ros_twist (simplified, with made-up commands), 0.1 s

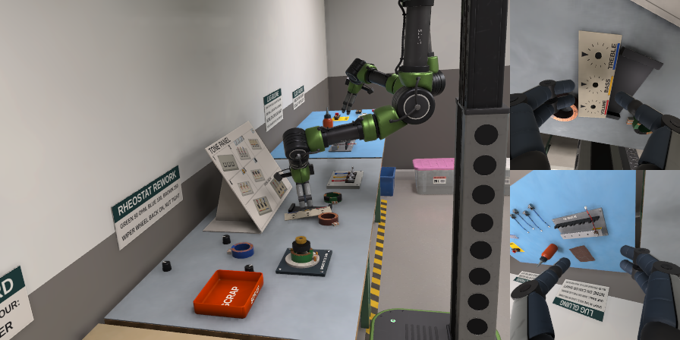R 341 -558 230, 31 -39 -87, 23 91 -33, 73, tips 0 -46 145, 12 44 147, -12 44 146. L 411 206 37, -9 -4 -100, 25 -97 2, 53, tips 0 36 133, 12 -34 134, -12 -34 134. Base. Camera 125 1587 572, 30 -91 -28, -96 -28 -9

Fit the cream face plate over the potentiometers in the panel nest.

right_twist: {linear: {x: 0.000, y: 0.000, z: 0.000}, angular: {x: 0.00, y: 0.00, z: 0.00}}
right_gripper: {position: 0.074}
right_thumb: {thumb_x: 0.000, thumb_y: 0.000, thumb_z: 0.000}
right_index: {index_x: 0.000, index_y: 0.000, index_z: 0.000}
right_middle: {middle_x: 0.000, middle_y: 0.000, middle_z: 0.000}
left_twist: {linear: {x: -0.017, y: -0.003, z: -0.085}, angular: {x: -0.13, y: 0.01, z: 0.09}}
left_gripper: {position: 0.053}
left_thumb: {thumb_x: 0.000, thumb_y: 0.000, thumb_z: 0.000}
left_index: {index_x: 0.000, index_y: 0.000, index_z: 0.000}
left_middle: {middle_x: 0.000, middle_y: 0.000, middle_z: 0.000}
cmd_vel: {linear: {x: 0.000, y: 0.000}, angular: {z: 0.00}}
